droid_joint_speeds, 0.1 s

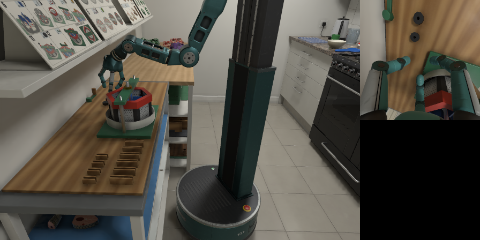R joints 22 17 92 -15 -58 -157, 544 -211 127, 21 -9 -97, -73 65 -22, 50, tips 0 -33 153, 28 16 152, -29 17 153. Torso joints 786. Base. Camera 670 926 527, -35 -81 -47, -92 40 0

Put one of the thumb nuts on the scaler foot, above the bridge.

[0.20, 0.50, -1.31, 0.02, 0.57, 0.05, 0.67, 0.000, 0.000, 0.000, 0.000, 0.000, 0.000, 0.000, 0.000, 0.000, 0.000, 0.000, 0.000, 0.00]
